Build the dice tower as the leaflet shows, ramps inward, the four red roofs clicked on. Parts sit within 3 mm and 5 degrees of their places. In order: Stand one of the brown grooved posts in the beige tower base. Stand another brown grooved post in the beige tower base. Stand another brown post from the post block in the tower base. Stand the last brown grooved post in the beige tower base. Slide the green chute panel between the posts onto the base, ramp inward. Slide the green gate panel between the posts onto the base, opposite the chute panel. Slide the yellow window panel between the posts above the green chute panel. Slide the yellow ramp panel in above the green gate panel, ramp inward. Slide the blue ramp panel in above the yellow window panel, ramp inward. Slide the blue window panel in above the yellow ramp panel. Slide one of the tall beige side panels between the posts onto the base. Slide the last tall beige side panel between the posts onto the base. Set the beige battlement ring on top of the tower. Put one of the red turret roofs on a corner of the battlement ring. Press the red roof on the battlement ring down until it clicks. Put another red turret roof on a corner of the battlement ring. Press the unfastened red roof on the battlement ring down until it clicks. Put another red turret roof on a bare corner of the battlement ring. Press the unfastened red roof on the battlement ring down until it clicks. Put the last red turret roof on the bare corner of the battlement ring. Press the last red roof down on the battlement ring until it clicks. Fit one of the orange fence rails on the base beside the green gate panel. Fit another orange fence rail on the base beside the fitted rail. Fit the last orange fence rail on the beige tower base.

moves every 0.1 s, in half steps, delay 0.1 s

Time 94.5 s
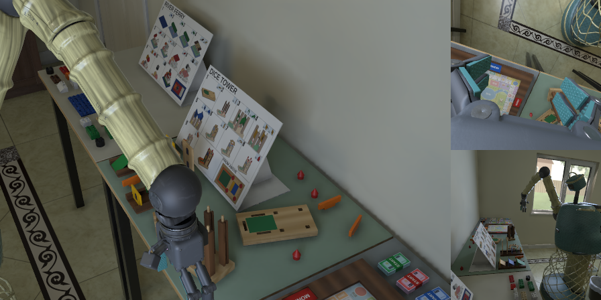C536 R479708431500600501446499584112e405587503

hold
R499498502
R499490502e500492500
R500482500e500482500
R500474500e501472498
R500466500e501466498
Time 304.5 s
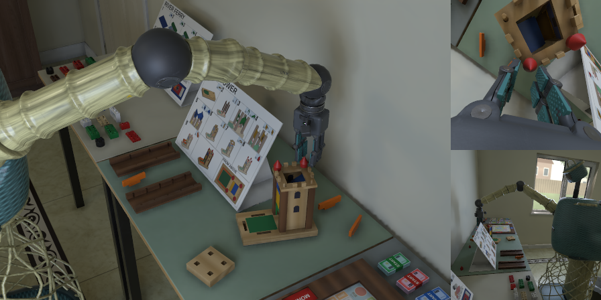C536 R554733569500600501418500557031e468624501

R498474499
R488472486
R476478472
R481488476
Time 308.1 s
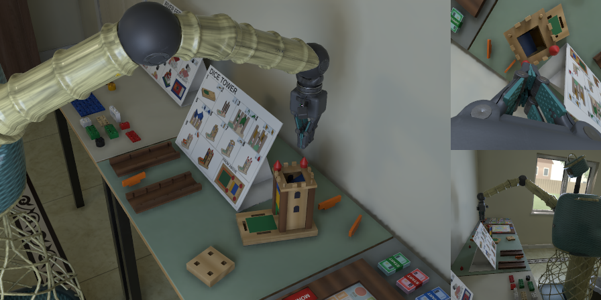C536 R550715565500600501418500557000e465608496

R498460499e502462501
R499462502e502462501
R499470502e503466502
R499486502e504480501
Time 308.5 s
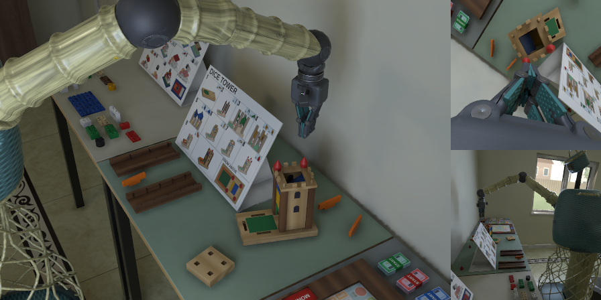C536 R551706564500600501418500557000e465599496

Re503494500
R500500500
hold
hold
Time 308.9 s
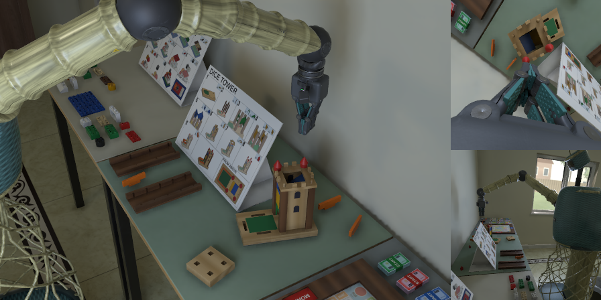C536 R551705565500600501418499557000e465597496

hold
R498498493 B501500501
R492500487498502499500 B503500504
R487500483 B506500507
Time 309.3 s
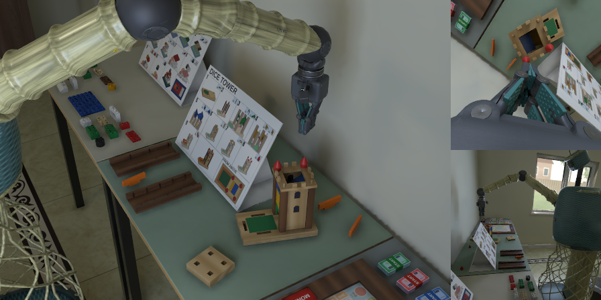C536 R551705564500600501418500557000e465597495

R484498481499502502500 B509500510
R481500471 B511500512
R478502462500504500500 B513500514
R477498451500506500500 B514500516
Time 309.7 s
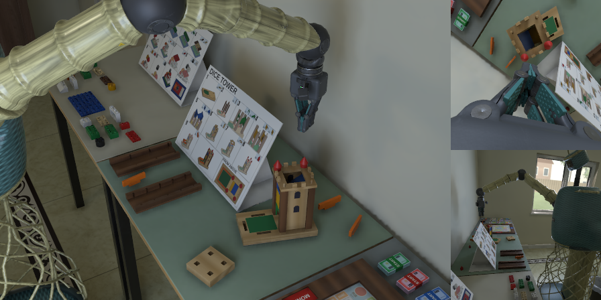C536 R550705567500600500417500556000e468594497

R476498448500506500500e484486451 B514500516
R476498445500504500500e485490447 B514500516
R477498441499504502500 B514500515
R480498443499506502500 B513500514
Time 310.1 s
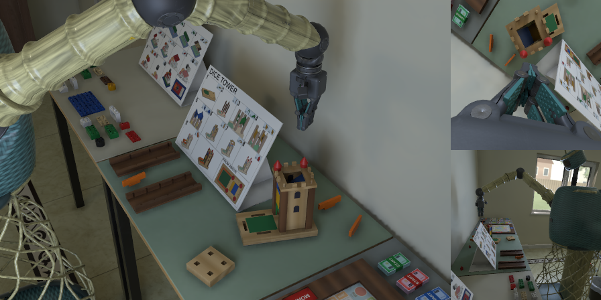C536 R550705570501600501417500555000e473590496

R484498451500506500500 B511500512
R488498456500506500500 B508500509
R490498463 B505500506
R494498468500504500500
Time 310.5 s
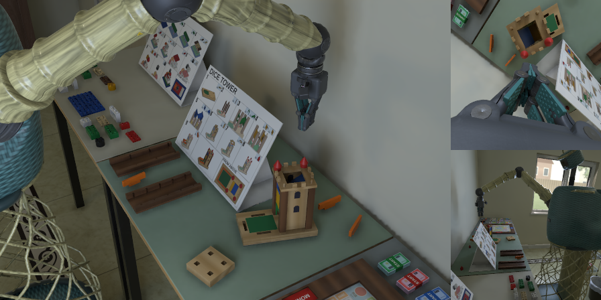C536 R551705569500600501417500556000e476588495

R497498478
R497498483500502500500
R500498490
R501500496
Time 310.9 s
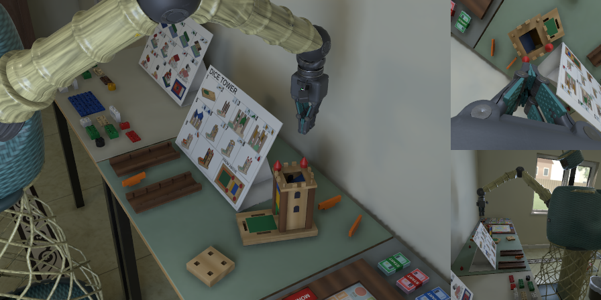C536 R550705564500600501418500557000e475587492

Re502504497
hold
hold
R513518517500510500534
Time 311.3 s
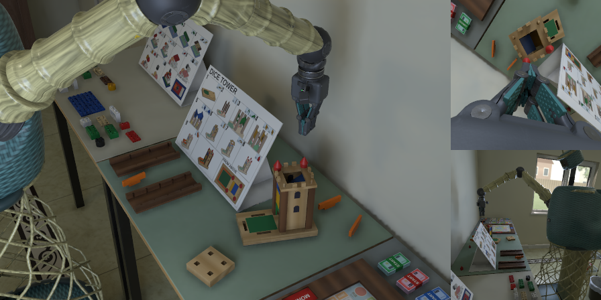C536 R550705564500600501418500557000e475587491

R528540536500524500500
R537562555500538500500
R540574564500548500500
R533576567500554500500
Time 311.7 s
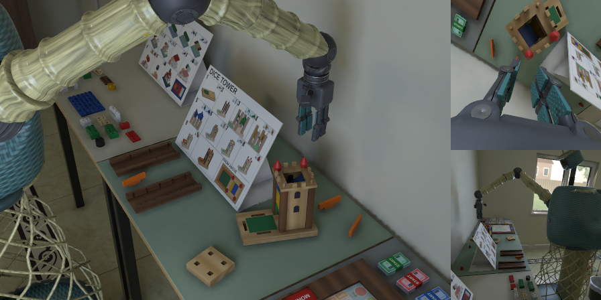C536 R556713570500600501429499571034e480591502

R526574566500556497500e530546591
R521574563500556497500e526548586
R518576560501556498500
R513578559501556498500
